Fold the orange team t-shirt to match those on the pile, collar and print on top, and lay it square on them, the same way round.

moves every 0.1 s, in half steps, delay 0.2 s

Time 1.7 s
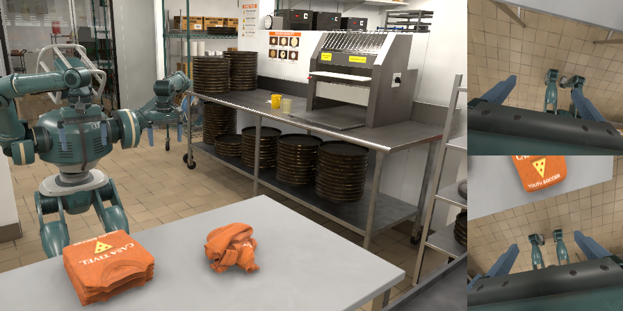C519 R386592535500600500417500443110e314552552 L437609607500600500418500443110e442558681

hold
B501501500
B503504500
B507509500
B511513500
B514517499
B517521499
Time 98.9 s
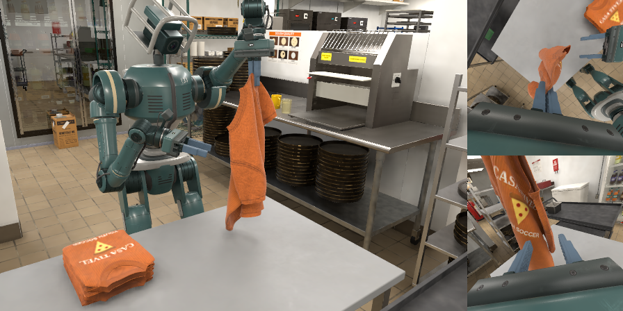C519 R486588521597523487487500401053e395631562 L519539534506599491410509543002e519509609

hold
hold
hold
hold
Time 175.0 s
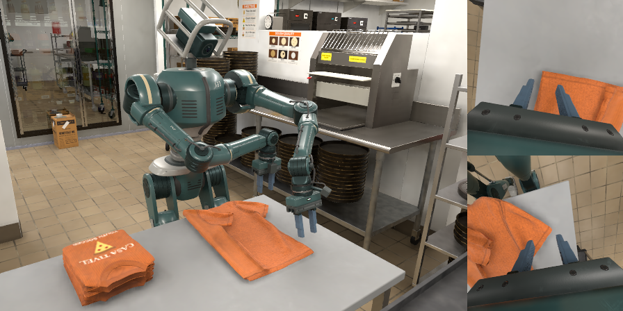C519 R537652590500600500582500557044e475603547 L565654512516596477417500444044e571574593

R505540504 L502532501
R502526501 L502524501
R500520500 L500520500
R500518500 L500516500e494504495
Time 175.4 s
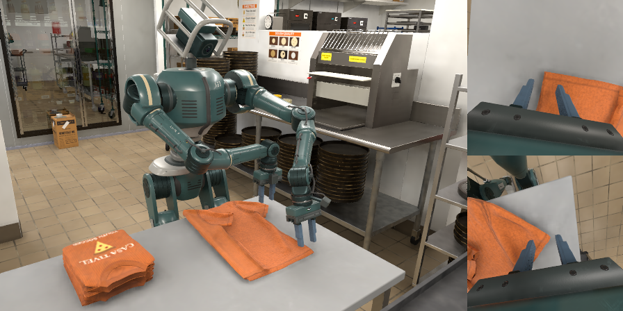C519 R538662591499600500583501556041e475606551 L565662512515596478417500444044e569579592

R500518500 L498516499e494502498
R500518500e500500500 L500516500e495506496
R500512500e500498497
Re500496497 L500506503
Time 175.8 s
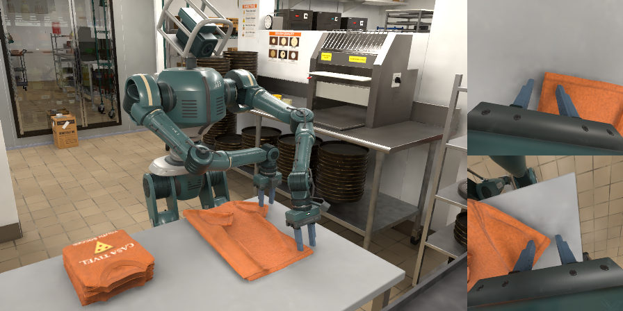C519 R538667591499600500582500557041e474607552 L565666512515596477417500444044e567581592

hold
hold
R498502499500500500496 L499506502500500500495
R498502499500500500491 L497506500500500500489
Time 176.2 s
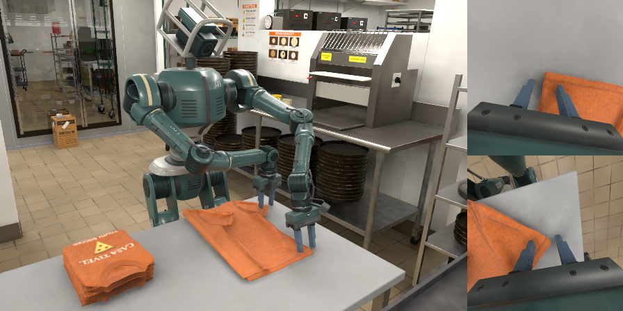C519 R538668591500600500583500557041e475606552 L565666512515596477417500444044e567581591

R497502498 L496506499
R497502498501500498495 L498506499501500498494
L498506499
R500502497500500500495 L497506500503500500494
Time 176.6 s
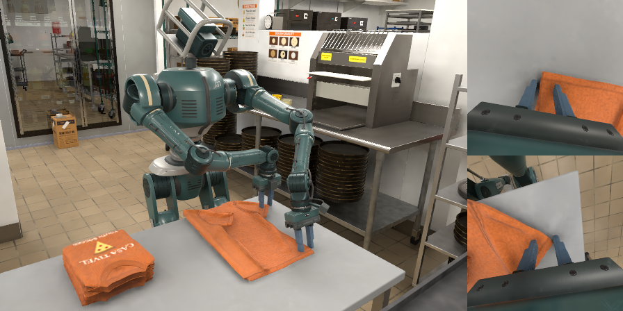C519 R538668591500600500583501556028e474606551 L564666512515596476417499444029e567581591

R498504496 L497506500
R497502498500500500495 L497506500501500498495
R495502496 L496506499
R497504498500500500495 L496506499500500500494
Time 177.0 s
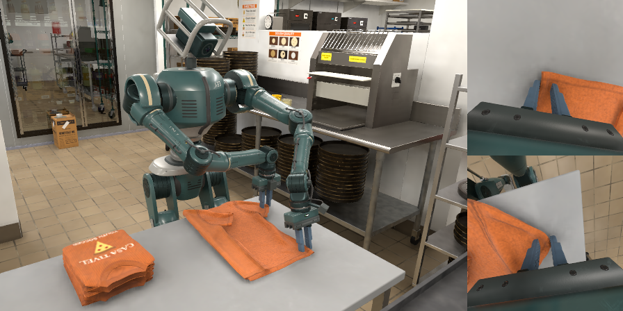C519 R537668590500600500582500557018e474607551 L564666511515596477417499444018e566581591

R498504496 L496506499
L497506500
R498504499500500500494 L497506500503500500494
R497504498500500500494 L497506500503500500494
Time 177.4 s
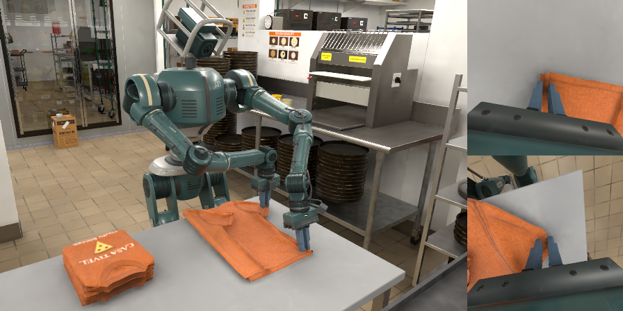C519 R537668590500600500582500557012e473607550 L563666511515596476417499444011e566581590

L502506501
R501504498
hold
hold
hold
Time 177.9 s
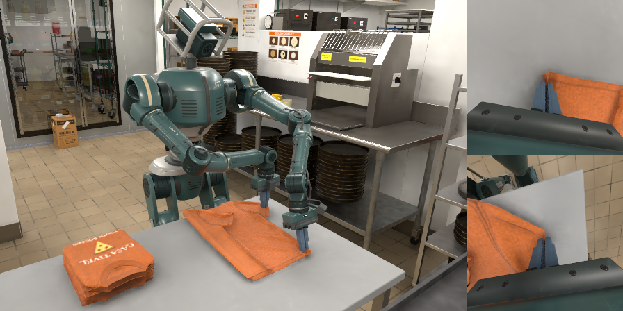C519 R537668590500600500582500557004e473607550 L563666511516596477417500444003e566581590

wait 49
R497476498502500497500 L500494500
R495450496505500494500 L496484499501500498500
R491440495506500492500 L494476495502500497500
R485442493506500492500 L492476497502500497500
R480444487505500491500 L492476494502500497500
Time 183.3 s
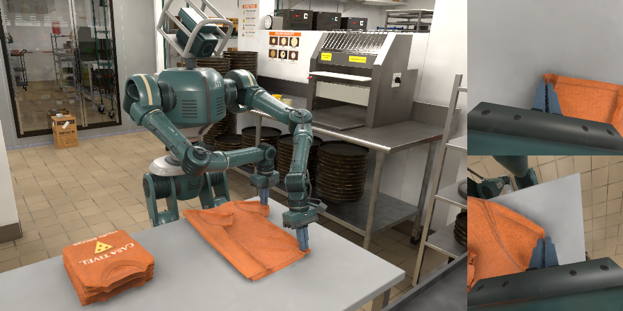C519 R536663589502600501582497557004e472606546 L563665511516596478417500444003e566581590

R477446484506500492500 L490478493502500497500
R471452482505500494500 L487480490502500497500
R467454480505500494500 L486482492502500497500
R463458476505500494500 L485482491502500497500
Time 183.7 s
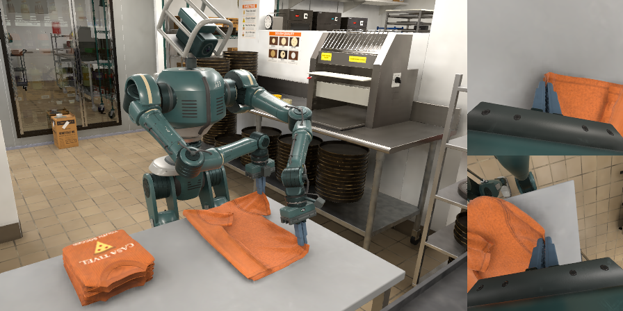C519 R532651587509599506582490556004e468604538 L561660509518596479417504444003e565578588

R460464474505500494500 L483484489502500497500
R455468473506500492500 L481488488502500497500
R452472471506500492500 L480490487501500496500
R450478469505500494500 L480490487501500496500
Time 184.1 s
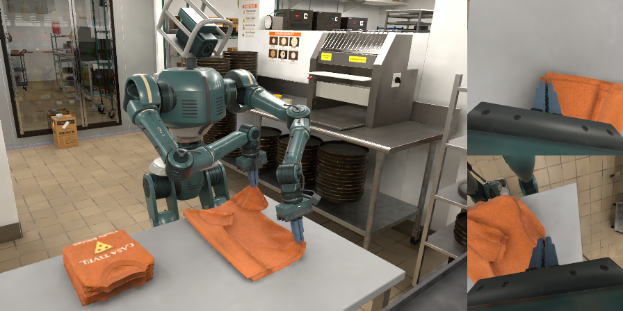C519 R524642582514599509581483556004e460603530 L557656507520596481417507444003e563576586

R449484468505500494500 L480492487502500497500
R449488468505500494500 L480496487
R447494467506500492500 L478498486502500497500
R448500465506500492500 L477500484e470496477
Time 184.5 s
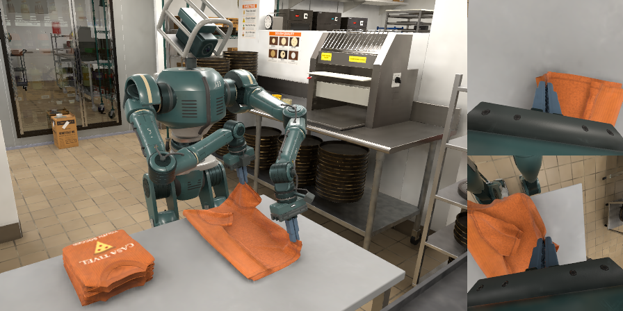C519 R514636575520597513580476555004e447604522 L553654505523596482418510444003e559576582

R447506464505500494500 L478502486502500497500e469498478
R447512467505500494500 L480504487502500497500
R449518468506500492500 L479508489502500497500
R452524471506500492500 L480508487501500496500
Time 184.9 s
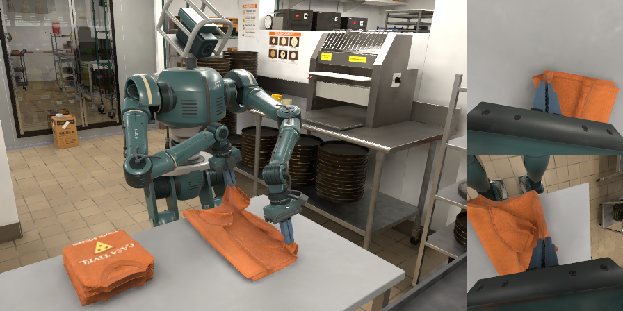C519 R502636568525595517579470554004e430604516 L549654502525595484418512444003e553575578

R455528470505500494500 L480510487502500497500
R456532471505500494500 L483514489502500497500
R460536474505500494500 L483516489
R463542479506500492500 L485516491502500497500
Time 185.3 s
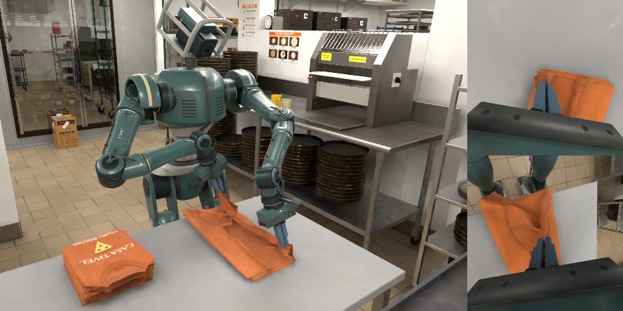C519 R492641561531593521577463552004e410603515 L544656499528595486418515444003e546578575

R467546480506500492500 L486518492502500497500
R469550481503500492500 L488520493501500496500
R474552485503500492500 L491520495501500496500
R480552490506500492500 L492520497502500497500
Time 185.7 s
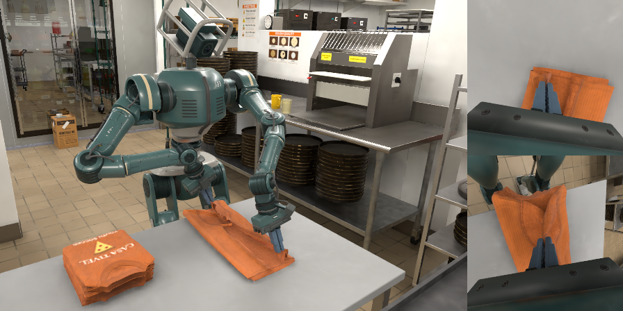C519 R484649556536590525575457551004e393601518 L541659497529595487419518444003e538581573

R486552492506500492500 L495520496
R491534495 L497514498501500498500
hold
hold
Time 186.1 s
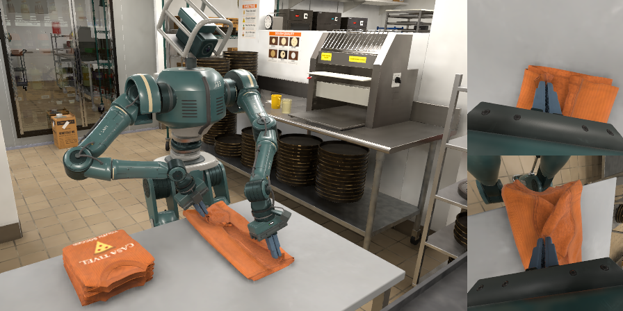C519 R479661554541587528572451549004e384601522 L539663496531594488419520445003e531585572

L500500500
hold
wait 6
R494502498502500497500 L497502498498500503500
R491502495505500494505 L492504497495500506505
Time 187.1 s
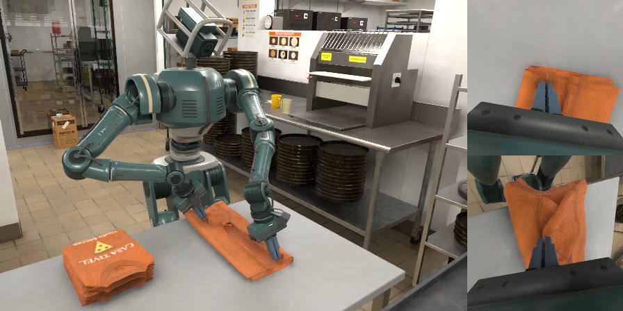C519 R479662554541587528572450549004e384601522 L539664496532594489419521445003e530586572

R491502495 L494504498
R498500499501500498506 L498502499499500502507
R500500500
R500500500500500500507 L500500500500500500507
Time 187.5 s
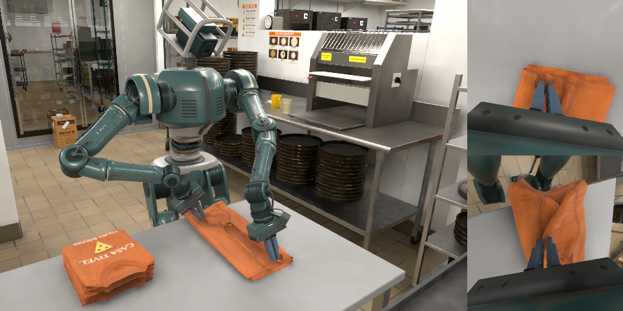C519 R478662553544585530570447548008e381599523 L538665495529595486419517444006e531586572

hold
R498500499 L498500499
R494498495 L494498495498500503500
R487496490 L487496490495500509500
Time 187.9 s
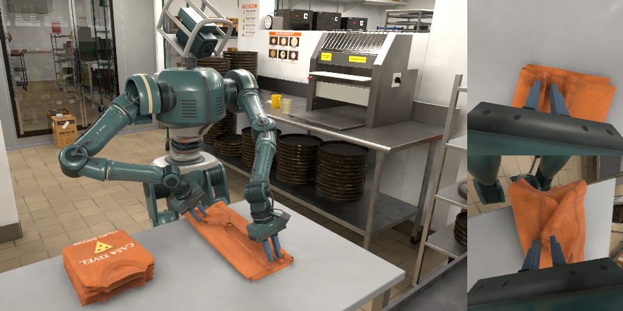C519 R478662553544585530570447548020e381599523 L538665495529595486419517444020e531586572

R481494488 L484494488493500512500
R481494488 L484496488491500511500
R481494488 L483496489493500510500
R485492486499500502503 L483492492494500511503
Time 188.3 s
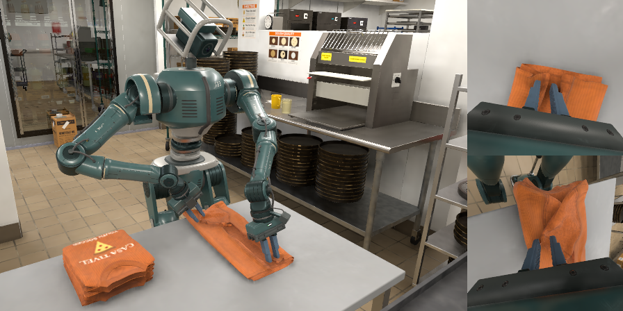C519 R475662551544585530570447548020e379597523 L536664493524596484418511444020e532585572

R495480481495500506500 L486478512498500509500
R504464475490500513504 L490464535502500507500e572462515
R510456475489500517500 L492456549505500506500
R510456475488500519500 L492454552505500506503
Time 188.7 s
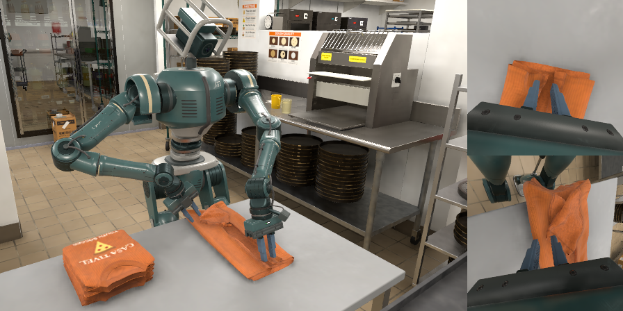C519 R472659548542586529571449548023e377594523 L532662493518596480417503444023e537584573

R510456475488500519500 L491454551505500506500
R510454475488500516504 L491454548506500505500
R511454473488500516500 L491454548506500505500
R511456473489500517500 L492454549508500506504e540464523
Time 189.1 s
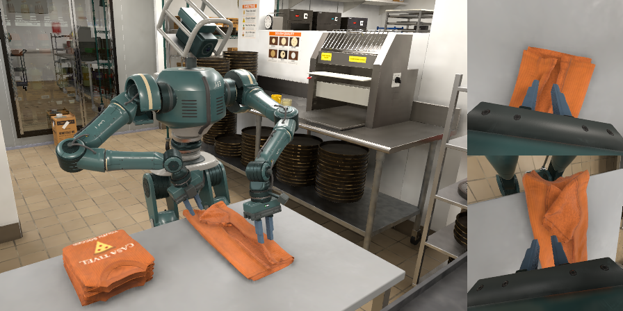C519 R474650543531593521577463552025e383593518 L530652504513598483417501444026e553575578

R511454473488500519500 L492452549507500508500
R508458476489500517500e548482474 L492458547505500506500
R507472485493500510500 L494472531
hold
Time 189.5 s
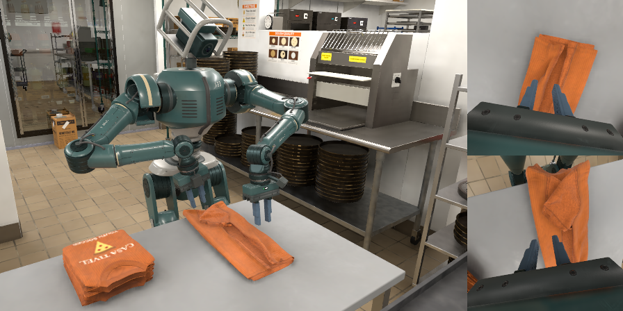C519 R476640537519597513580477555029e393592513 L529642514509599487417500444030e561568583

hold
hold
hold
hold
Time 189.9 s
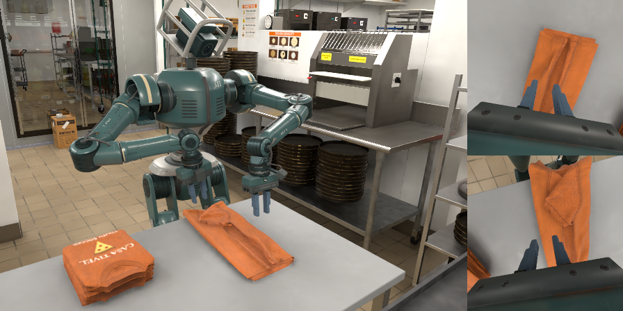C519 R477636535515598509581483556029e396590511 L528639518508599488417500444030e564566585

L506496515501514496503
L513492533500528493505
R500500500 L517490541499534492500
L517490541499534492500
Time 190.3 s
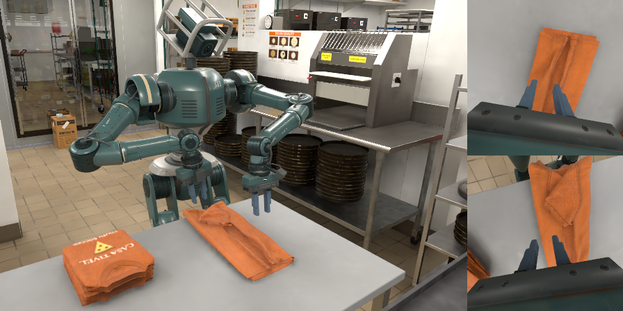C519 R477636535515598510581482556029e396590511 L529638520509599488414502450035e565565586

L515490539500534493500
L515490539502534491504e524478528
L515490539500534490500e522474527
L515488539499534492503e524480531
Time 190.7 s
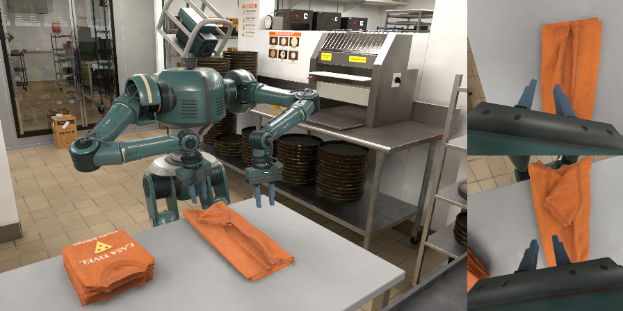C519 R477636535515598510581482556029e396590511 L532636529511598485404507473039e571562592

L515490539500534493500
L515490537500534490500
L515492539500534490500
L513490538500534490503
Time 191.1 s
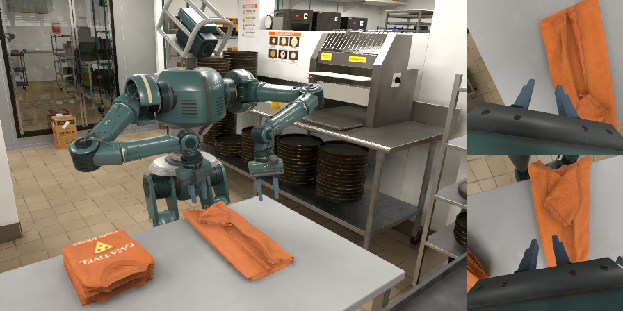C519 R477636535515598509581482556029e396589511 L535634538513597481401513498042e577558599

L513494535500534490500
L510500533501532488500
L508504532503532487500
L507504530501532486500e508486516
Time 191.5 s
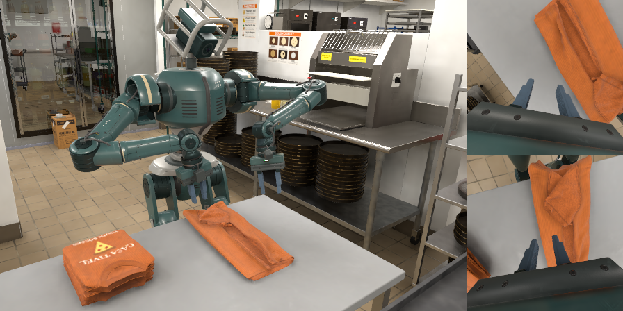C519 R477636535515598510581482556029e396590511 L538632546516596477405521523045e581555606

L507504530501534486500
L507502530501534486503
L507502530501532486500
L508504532501532486500
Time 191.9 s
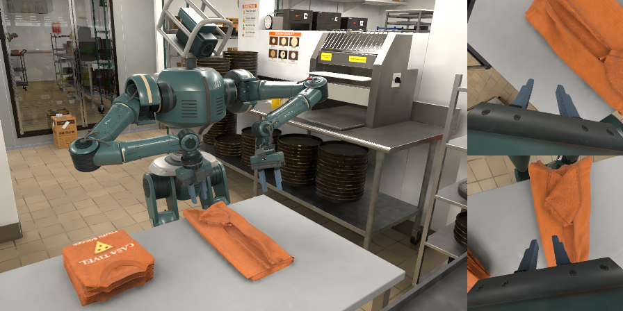C519 R477636535515598510581482556029e396589511 L540633552520594474416530546045e582553610

L507504530501532486500
L507504530501532486500
L507502530501534486500
L506502528500532487503e505486519
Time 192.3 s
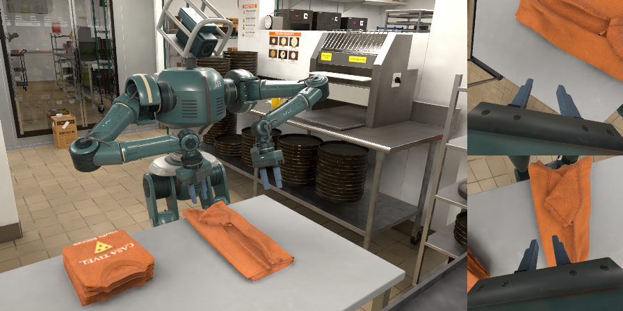C519 R477636535515598510581482556029e396590511 L541634559523592469433538564048e584552614

L504502518500518493500e503492512
Le500496503
hold
L498500499500500500500
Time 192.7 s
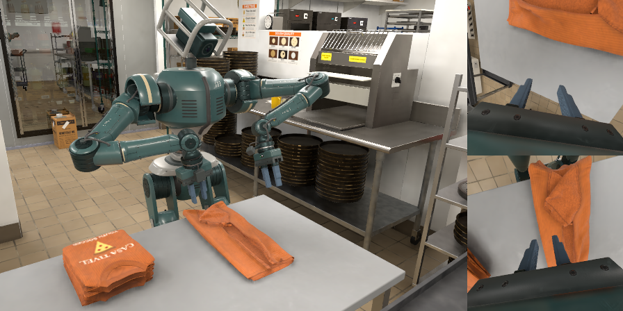C519 R477636535515598510581482556029e396589511 L542634564524591465449542575051e586550618

hold
L500500500
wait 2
B497499500
B487498500
B473496500
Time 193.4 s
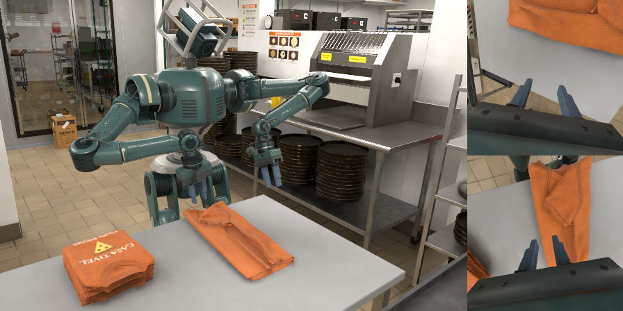C519 R477636535515598510581482556029e396589511 L542634563524591465449542575051e585550618

B460494500
B450492500
B442491499
B439490499
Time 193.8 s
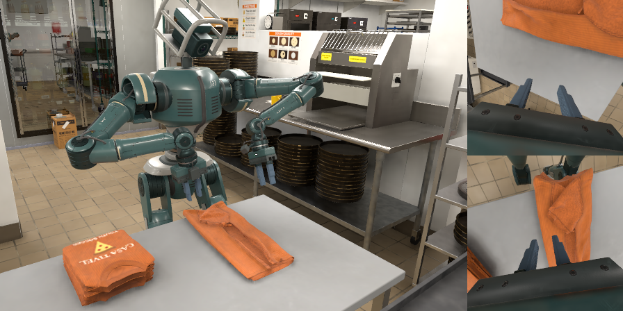C519 R470636542515598510581482556029e389589518 L535634571524591465449542575051e579550625

B439490500
B443491500
B451493500
B462494500
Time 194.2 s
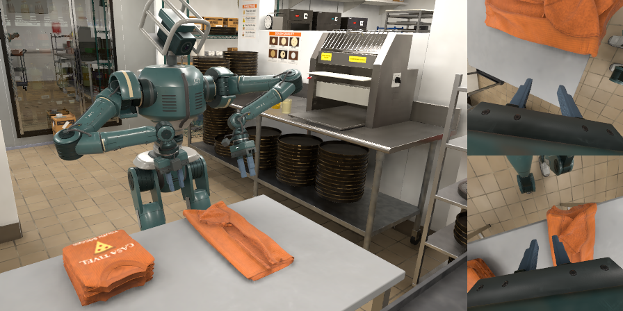C519 R452636561515598509581482556029e372589537 L517634590524591465449542575051e561550644

B474496500
B488498500
hold
hold
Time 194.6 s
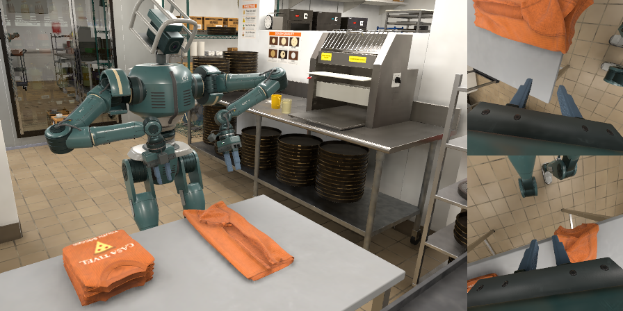C519 R440636574515598509581482556029e360589550 L505634603524591465449542575051e549550657

hold
hold
hold
hold
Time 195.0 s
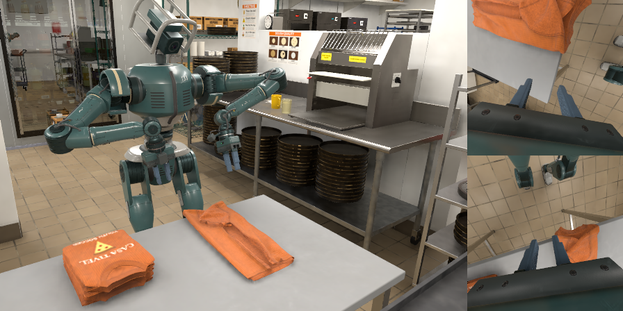C519 R440636574515598510581482555029e360589550 L505634603524591465449542575051e549550657

R508502503509500489503 L498504499498500499500
R514502505516500477504 L497506500495500496500
R514502505519500472500 L494506501494500495500
R515500507519500472500 L496506499494500495500
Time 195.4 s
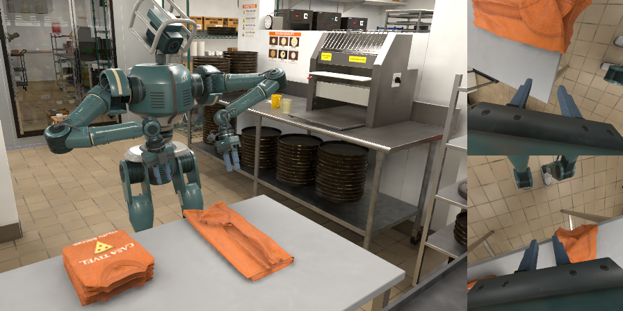C519 R441636575518598512581479555030e358590551 L505635603524590465449543575051e549550657

R515500507519500472500 L497508498495500496500
R515500507519500472500 L497508500494500498500
R515500507519500472500 L497506500495500496500
R515498507519500472503 L497506500495500496500
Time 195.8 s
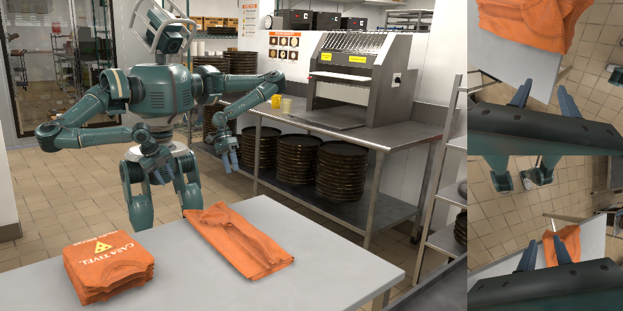C519 R444637576537589525574455550033e349590555 L504636603527588461450547573051e548553655

R514498505519500472500 L496508499494500495500
R514498505519500472504 L497508500494500495500e501526498
R514500505519500472500 L496508499495500496500e503526500
R514498505519500472500 L497508500495500496500e499516494
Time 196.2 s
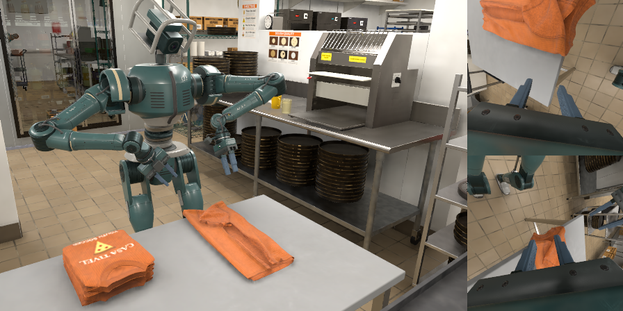C519 R447636578554575537562434543036e342590559 L504638603529586457452552571051e548555653

R514496505519500472500 L497506498494500495500
R512498504518500473500 L496506499494500495500
R512498504519498472500 L496508499494500498500
R514496505519500472503e500520513 L497508500494500498500e502524501
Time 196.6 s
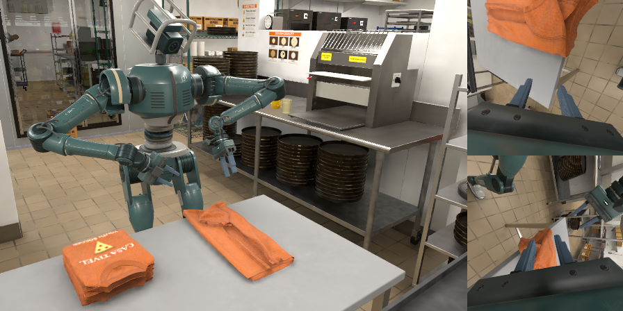C519 R450636579568557546547417532037e339593563 L503639603532583454453556568051e548559652

R514496505519500472500e503536522 L497506500495500496500e500524500
R512496504518502473500 L497506500495500496500
R510500500511512483500 L494508498494500495500
R509504495503524492503 L491510498494500495500
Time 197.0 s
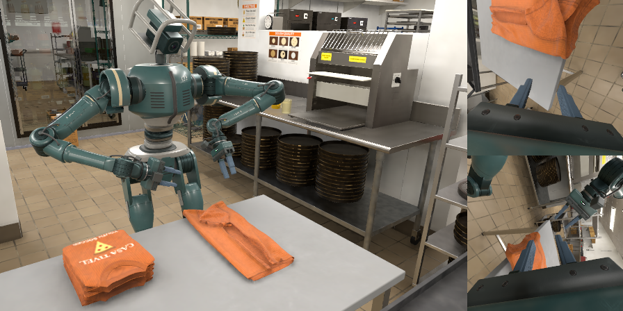C519 R453635579577534553529406519040e339599566 L502641603534580450455560566051e547564651

R510506493500530497500 L491508498495500496500
R510508493500532497500 L494508498495500496500
R510508493500532497500 L492508497495500496500
R510508493500532500504 L491510498495500496503e496524495
